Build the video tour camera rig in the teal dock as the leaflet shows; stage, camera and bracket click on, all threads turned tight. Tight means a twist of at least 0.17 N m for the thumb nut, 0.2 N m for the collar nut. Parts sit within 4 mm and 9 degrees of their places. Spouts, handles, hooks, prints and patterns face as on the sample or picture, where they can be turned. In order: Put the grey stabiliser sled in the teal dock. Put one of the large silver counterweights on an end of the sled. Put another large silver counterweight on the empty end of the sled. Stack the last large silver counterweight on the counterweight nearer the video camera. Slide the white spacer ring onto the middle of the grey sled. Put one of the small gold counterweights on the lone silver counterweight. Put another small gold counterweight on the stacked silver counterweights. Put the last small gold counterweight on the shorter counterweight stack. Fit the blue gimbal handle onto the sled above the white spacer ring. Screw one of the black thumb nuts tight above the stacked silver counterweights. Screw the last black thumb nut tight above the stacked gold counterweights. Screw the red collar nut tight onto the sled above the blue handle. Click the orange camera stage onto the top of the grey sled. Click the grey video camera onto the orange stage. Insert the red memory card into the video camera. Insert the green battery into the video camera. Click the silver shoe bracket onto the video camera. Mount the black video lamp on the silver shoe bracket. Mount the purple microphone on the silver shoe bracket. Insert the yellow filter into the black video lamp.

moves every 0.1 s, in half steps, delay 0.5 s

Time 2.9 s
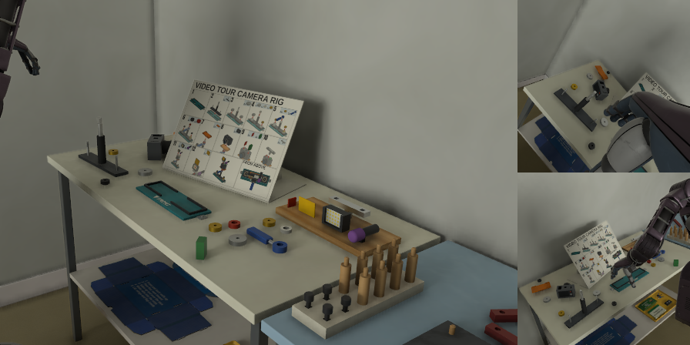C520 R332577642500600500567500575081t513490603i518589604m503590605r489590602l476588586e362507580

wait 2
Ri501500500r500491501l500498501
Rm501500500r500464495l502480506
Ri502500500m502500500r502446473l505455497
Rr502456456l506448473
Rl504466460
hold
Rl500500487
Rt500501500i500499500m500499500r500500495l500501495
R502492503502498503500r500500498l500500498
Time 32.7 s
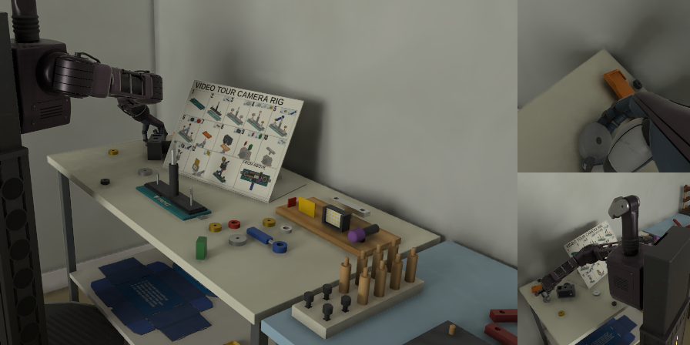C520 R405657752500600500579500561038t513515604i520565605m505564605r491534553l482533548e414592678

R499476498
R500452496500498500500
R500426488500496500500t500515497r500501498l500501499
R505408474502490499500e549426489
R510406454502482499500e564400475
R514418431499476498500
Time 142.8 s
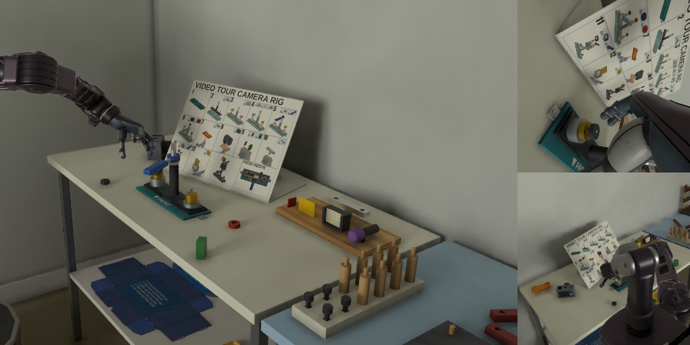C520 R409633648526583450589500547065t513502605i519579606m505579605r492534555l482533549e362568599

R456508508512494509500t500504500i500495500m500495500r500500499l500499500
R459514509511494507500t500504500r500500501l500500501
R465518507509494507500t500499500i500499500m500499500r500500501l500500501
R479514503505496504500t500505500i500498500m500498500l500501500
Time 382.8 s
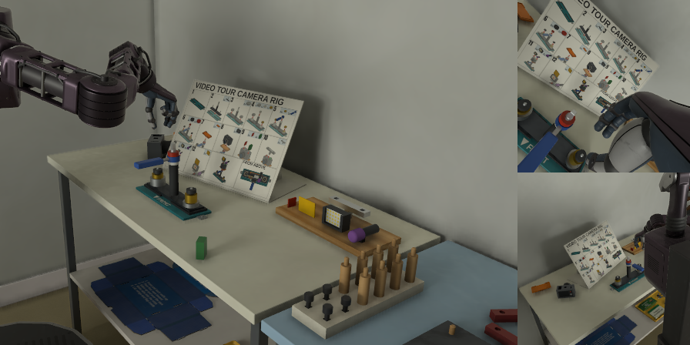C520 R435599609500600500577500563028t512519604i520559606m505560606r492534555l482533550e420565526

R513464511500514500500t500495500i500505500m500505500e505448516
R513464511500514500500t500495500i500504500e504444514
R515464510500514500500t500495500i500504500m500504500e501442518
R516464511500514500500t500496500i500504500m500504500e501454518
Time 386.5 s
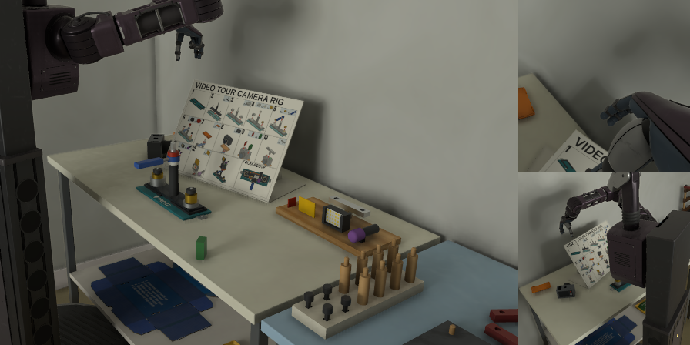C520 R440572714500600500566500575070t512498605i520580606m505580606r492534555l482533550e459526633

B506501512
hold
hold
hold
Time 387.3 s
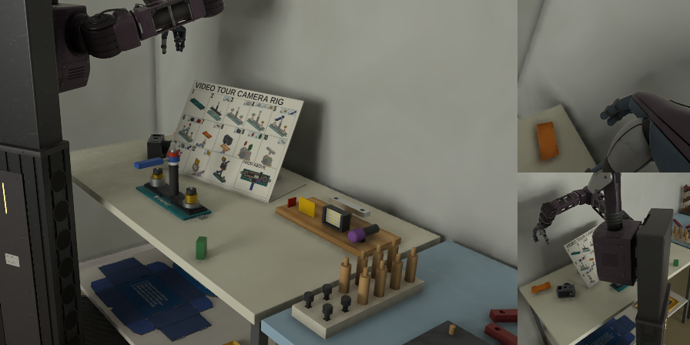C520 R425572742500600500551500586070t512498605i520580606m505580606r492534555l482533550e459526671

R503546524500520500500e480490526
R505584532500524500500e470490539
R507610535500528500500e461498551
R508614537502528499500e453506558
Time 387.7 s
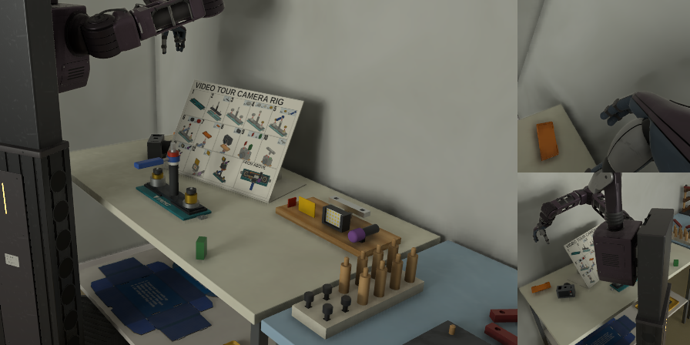C520 R425572742500600500551500586070t512498605i520580606m505580606r492534555l482533550e459526671

R507614535502528499500e455528562
R507612535502528499500
R509612534500530500500
R509614534500530500500
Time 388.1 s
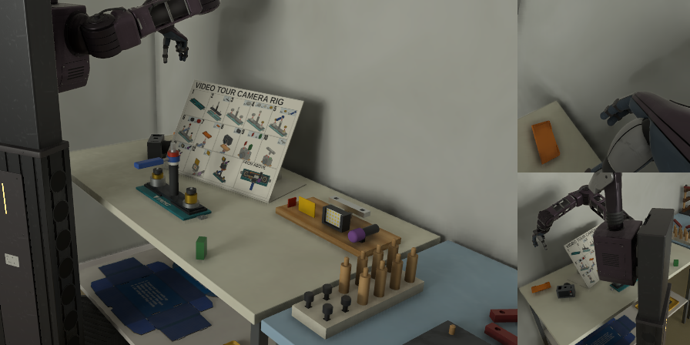C520 R426583747500600499563501578070t512498605i520580606m505580606r492534555l482533550e455525676

R507614535500528500500
R506614534501528497500
R506614534501528497500
R505610532502526499500
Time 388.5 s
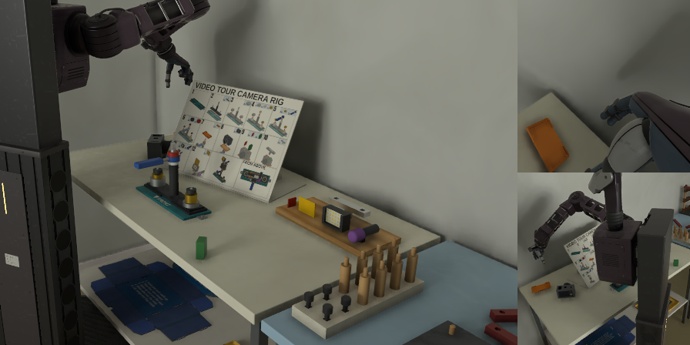C520 R428606754500600500577500564070t512498605i520580606m505580606r492534555l482533550e447530688

R504594526502520499500
R502572515502514499500
R501540506
R498514501
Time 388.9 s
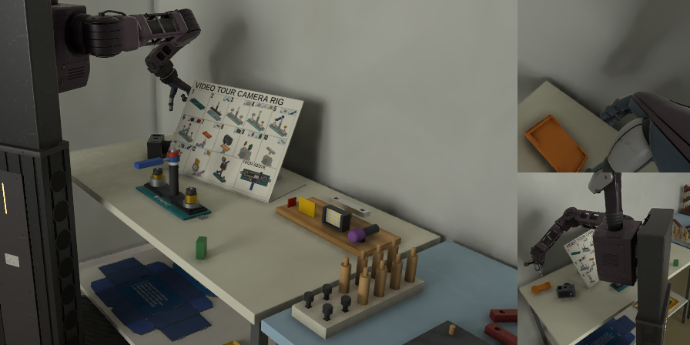C520 R430629761500600499588500548070t512498605i520580606m505580606r492534555l482533550e439548697

hold
hold
hold
R501516497
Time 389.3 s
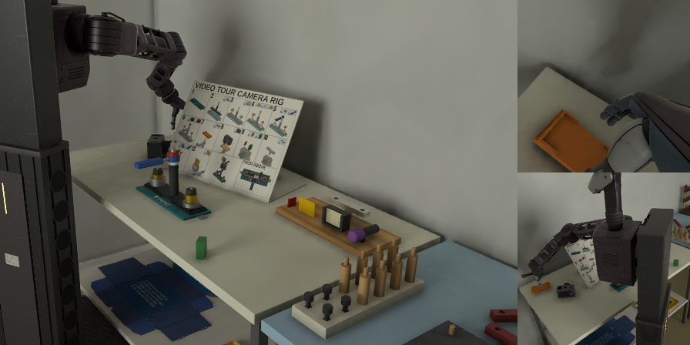C520 R431646766500600499593500536070t512498605i520580606m505580605r492534555l482533550e428566702

R501534497t501504500i500496500m500496500
R501538497
R499530498t501500500i500501500m500500499
R499516498500500500500t500508500i500497500m500496499
Rt499500500i500501500m500499500
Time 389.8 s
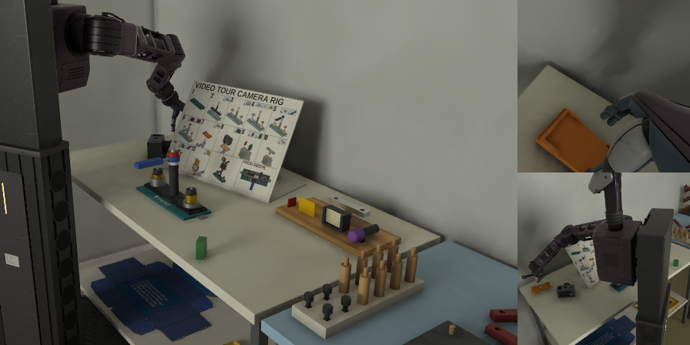C520 R431647766500600500593500536070t512498605i520580606m505580605r492534555l482533550e427568702

R497500499t500510500i500495500m500495500r500500499
Rt501517499i499491500m500491500r500500497l501500498
Rt502526497i499486500m500487499
Rt502528494i499485499m500485497
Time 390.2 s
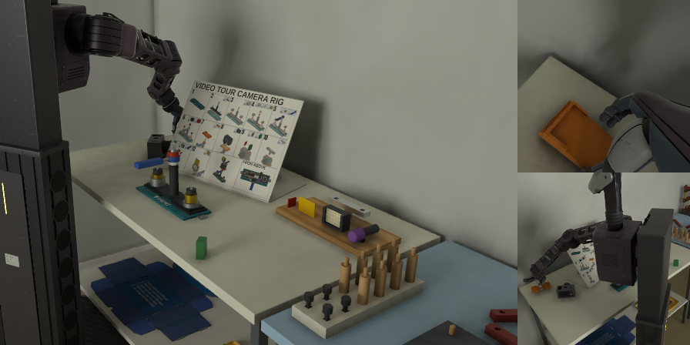C520 R432653766500600500593500536063t513502605i520578606m505577605r492534555l482533550e424573701

Rm499485497r500500498l501500498
Rt501529493i499484498m499483496r500500498
Rr500500498l500500498
Rr499500498l500500498
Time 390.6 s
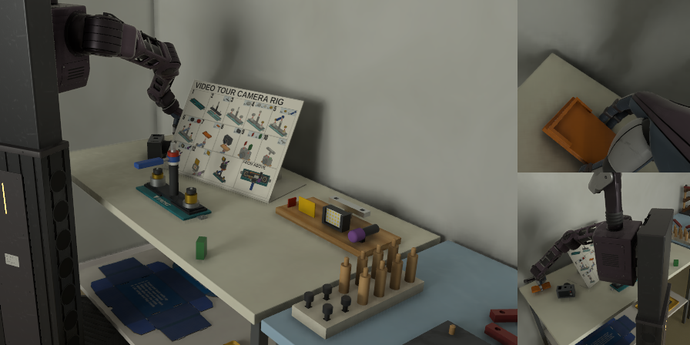C520 R432654766500600500593500536052t513509605i520574606m505573605r492534554l482533549e423574701

Rr499500498
hold
Rr500501498l500501499
R497490499
R497474499
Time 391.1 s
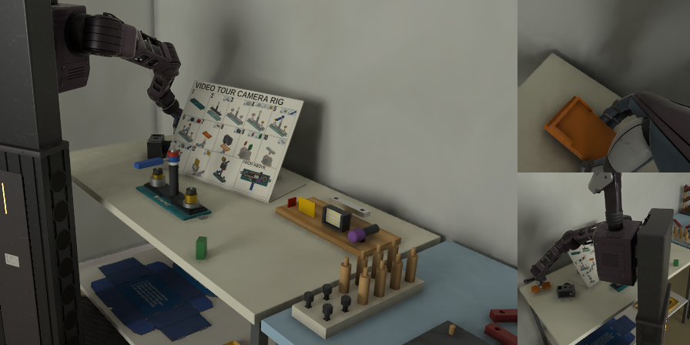C520 R432654766500600500593500536048t513511605i519571606m505571605r492534551l483533546e423574701

R493452492500494500500
R485430479500486500500r500501499l500501499
R477414465500476500500
R468410454500468500500
R463410450498464501500
R459408448498462501500e555420467
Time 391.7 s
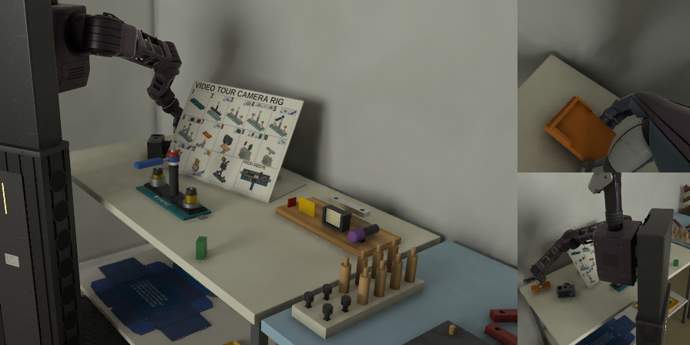C520 R432653766500600500593500536048t513511605i519571606m505571605r492534548l482534544e425572701

R459408448498460501500e545418466
R460408445500460500500
R460410445498462501500
R461410447498462501500
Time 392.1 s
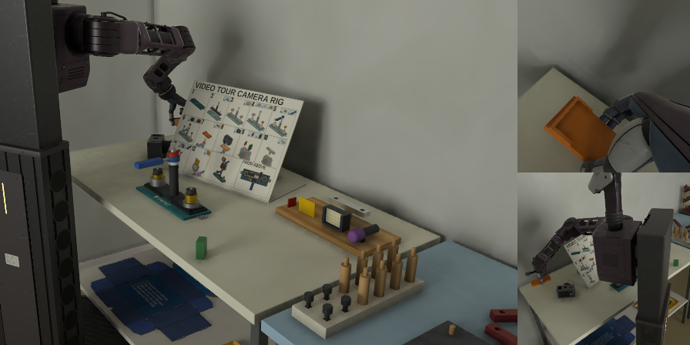C520 R428638760500600500587500549048t513511605i519571606m505571605r492535547l482535543e437559698

R461412447497460499500
R461416447499460498500e521436457
R464428452500464500500
R469452460498472501500
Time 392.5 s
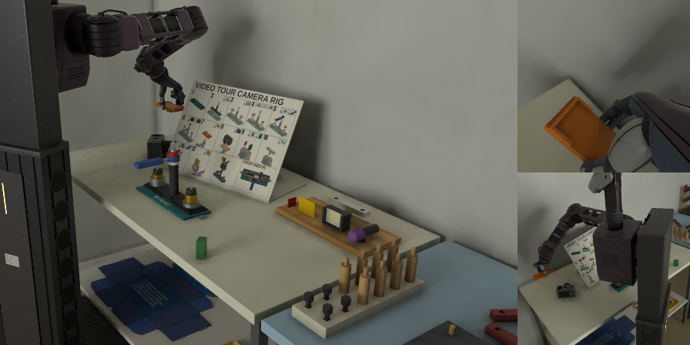C520 R421620750500600500571500570048t513511605i519571606m505571605r492535547l482535543e446544691

R478474476498482501500
R488490488
hold
hold
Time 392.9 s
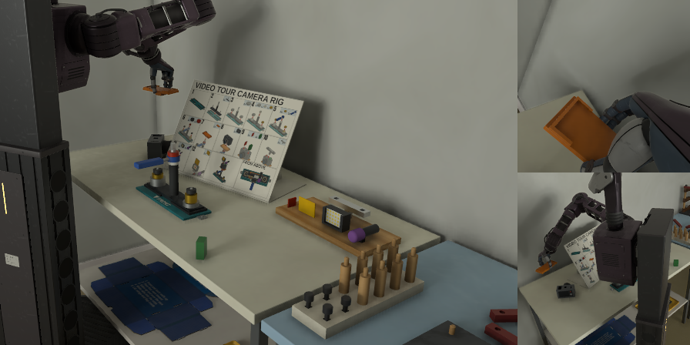C520 R414603740501600500551500586048t513511605i519571606m505571605r492535547l482535543e452532683

hold
R497498499500498500500
B497499497
B490495488
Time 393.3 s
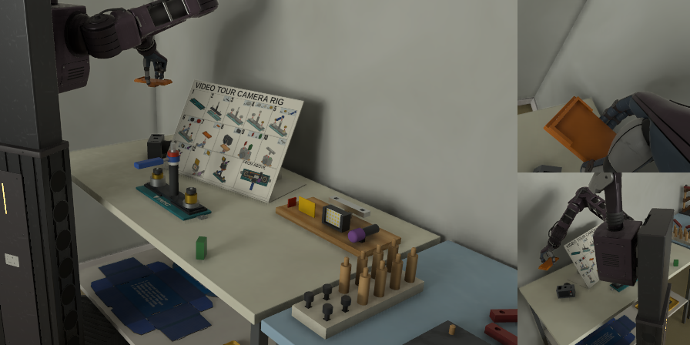C520 R409597734500600500538500592048t513511605i519571606m505571605r492535547l482535543e453527679

B479489475
R499496491 B468484461
B458480450
B450476441
B446474436
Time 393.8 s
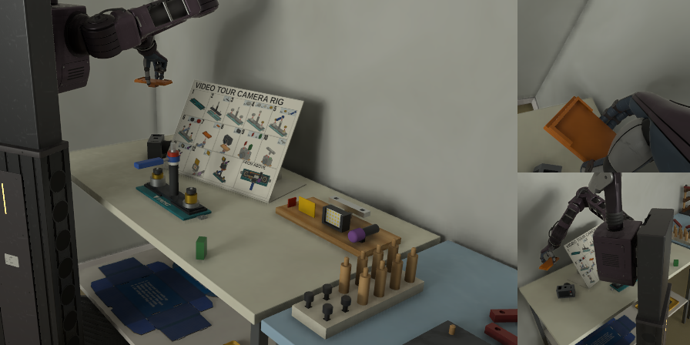C520 R410597734500600499538501592048t513511605i519571606m505571605r492535547l482535543e454527678

B442473431
B443474432
B445475435
B448476438
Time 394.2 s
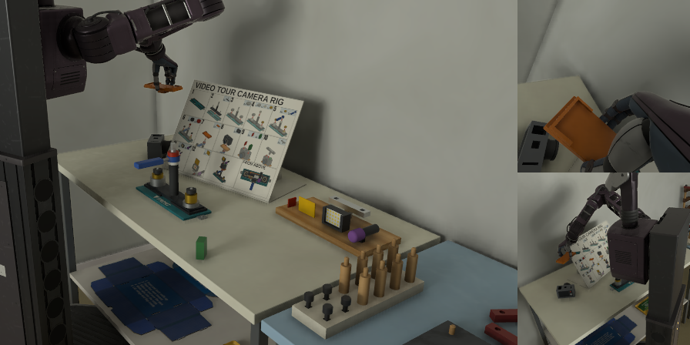C520 R423597708500600500550500587048t513511605i519571606m505571605r492535547l482535543e459527652

B455479446
B464482456
B473486468
B484492480
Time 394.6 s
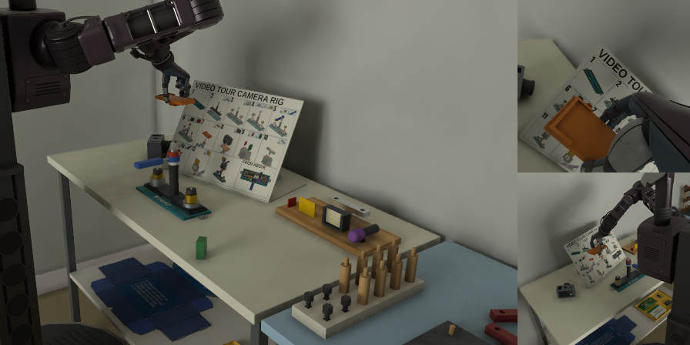C520 R437597664500600500566500575048t512511605i519571606m505571605r492535547l482535543e461527603

hold
hold
hold
hold
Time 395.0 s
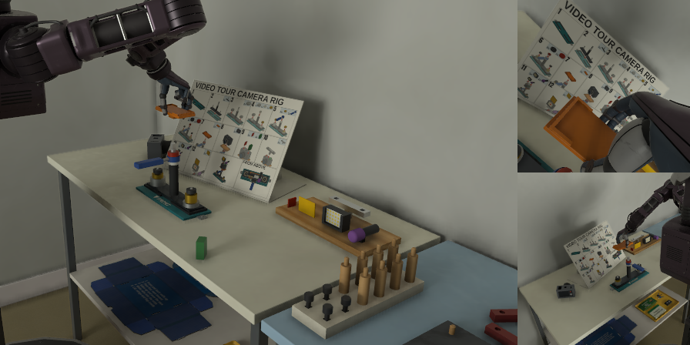C520 R441596630500600500577500564048t512511605i519571606m505571605r492535547l482535543e454527563

hold
hold
hold
hold
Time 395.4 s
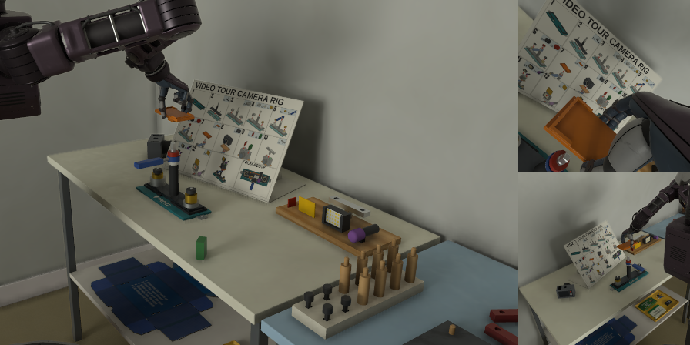C520 R441597626500600500578500562048t512511605i519571606m505571605r492535547l482535543e452527555

R494522501
R491546501500502500500
R491564501
R495562503
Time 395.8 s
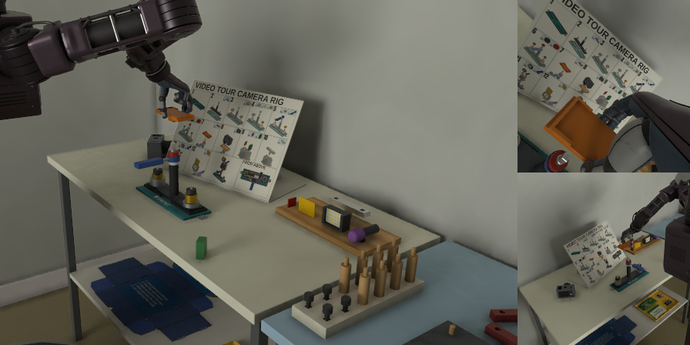C520 R441597625500600500578500562048t512511605i519571606m505571605r492535547l482535543e452527555

R497544502
hold
hold
hold
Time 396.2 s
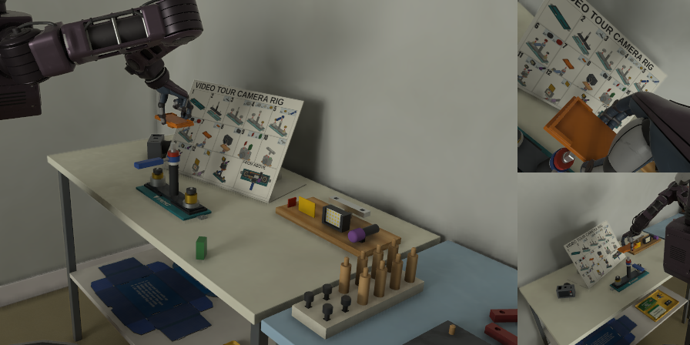C520 R440603626500600500579500562048t512511605i519571606m505571605r492535547l482535543e453530556

hold
hold
R496506498e499498503
R494512494499502498500
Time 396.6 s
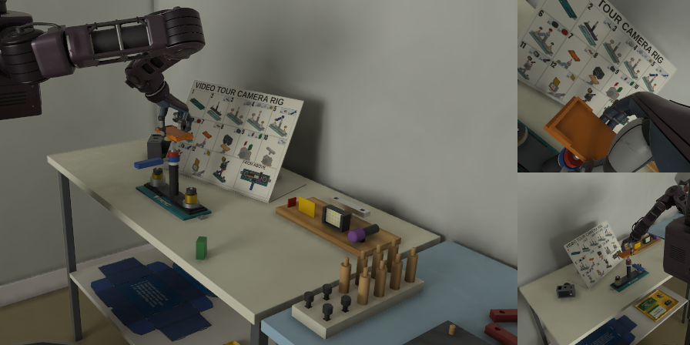C520 R440610626500600500579500561048t512511605i519571606m505571605r492535547l482535543e454536559

R495516496
R496516498
R497516499
R497516499
R498512501
hold
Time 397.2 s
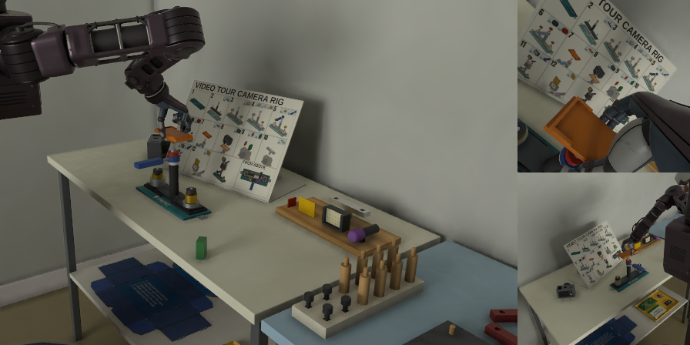C520 R440611625500600500579500561048t512511605i519571606m505571605r492535547l482535543e454536559

hold
hold
R497504499500498500500t502538487i499481497m500480495r500501500
R497508499500496500500t503540486i499480497m500479495
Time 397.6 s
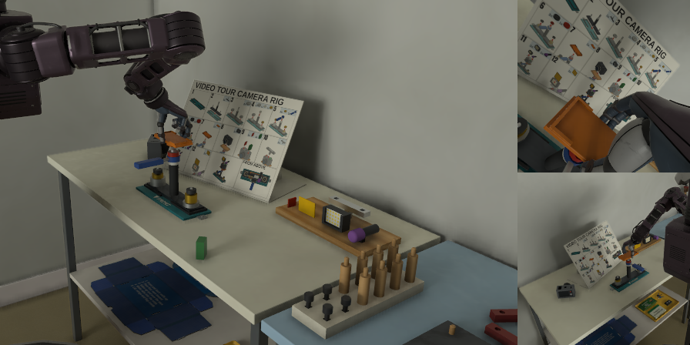C520 R440614625500600499579500561048t513511605i519571606m505571605r492535547l482535543e454539560

R497514499500496500500i499479497
R498516501500496500500
R498516501
hold
hold
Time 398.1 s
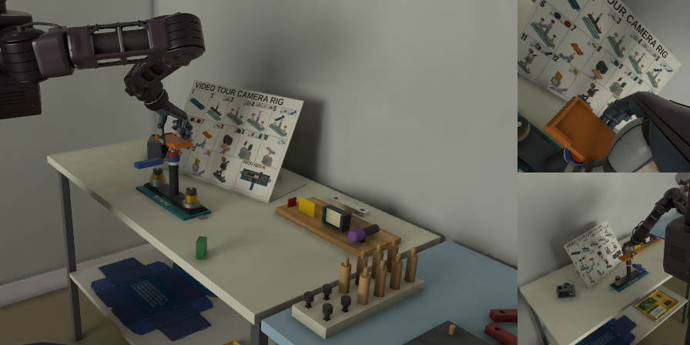C520 R440615625500600499579500561048t512511605i519571606m505571605r492535547l482535543e454540560

R497520499
R497522499
hold
hold
